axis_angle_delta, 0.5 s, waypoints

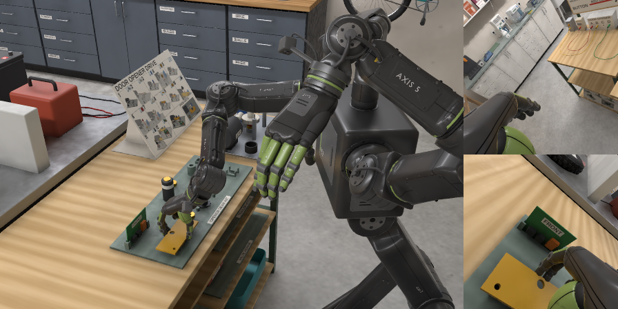R 498 -15 36, 0 1 -100, 91 -42 -1, 53, tips 15 12 125, 24 80 125, 7 81 125, -10 41 57, -21 40 52. L 272 417 507, 0 1 -100, -77 -64 0, 96, tips 15 12 123, 21 -106 124, 4 -106 125, -13 -107 122, -28 -104 102. Base. Camera 385 1085 939, -3 -86 -51, -100 5 -1

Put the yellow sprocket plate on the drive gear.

right position: -2.0 -8.0 5.4; rotation: 0.04 -0.97 0.24 0.1; gripper: 3.9; thumb: 0.3 3.7 -0.9; index: -0.2 -1.8 -0.3; middle: -0.1 -1.9 -0.5; ring: -0.1 0.1 -0.2; little: 0.0 0.1 -0.1
left position: -0.1 0.0 0.0; rotation: 0.90 -0.42 0.10 0.1
base: 0.0 0.0 0.0
